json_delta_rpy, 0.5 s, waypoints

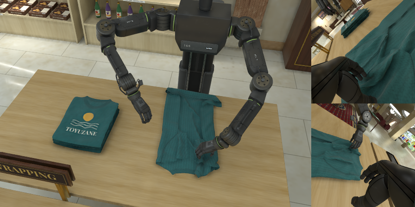R 502 -215 993, 0 0 -100, 55 84 0, 41, tips 13 12 104, 18 66 105, 3 66 105, -11 67 103, -23 69 92. L 560 108 849, 0 1 -100, -6 100 1, 45, tips 13 -5 104, 18 -63 106, 3 -63 106, -11 -63 103, -23 -65 92. Base. Camera 1432 15 2055, -69 -13 -71, -20 98 1

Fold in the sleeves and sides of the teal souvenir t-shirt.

{"right": {"position": {"x": 0.0, "y": -0.3, "z": -0.1}, "thumb": {"thumb_x": 0.2, "thumb_y": -0.7, "thumb_z": 0.0}, "middle": {"middle_x": 0.0, "middle_y": -0.2, "middle_z": 0.0}, "ring": {"ring_x": 0.0, "ring_y": -0.2, "ring_z": 0.0}}, "left": {"position": {"x": -1.4, "y": -12.9, "z": -3.3}, "rotation": {"roll": -0.2, "pitch": 0.0, "yaw": 0.0}, "grip": 0.44, "thumb": {"thumb_x": 0.0, "thumb_y": -10.0, "thumb_z": 0.0}, "index": {"index_x": 0.0, "index_y": -0.7, "index_z": -0.2}, "middle": {"middle_x": 0.0, "middle_y": -0.9, "middle_z": -0.2}, "ring": {"ring_x": 0.0, "ring_y": -1.5, "ring_z": 0.0}, "little": {"little_x": 0.0, "little_y": -1.2, "little_z": 0.0}}}
